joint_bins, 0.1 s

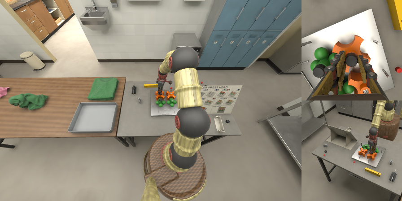R joints 16 22 33 85 0 40 -67, 601 -166 926, 0 0 -100, 77 -64 0, 29. Torso joints 260. Base. Camera 44 164 1739, 51 -20 -84, -37 -93 0

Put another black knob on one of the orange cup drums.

128 128 128 128 128 128 170 39 128 128 128 128
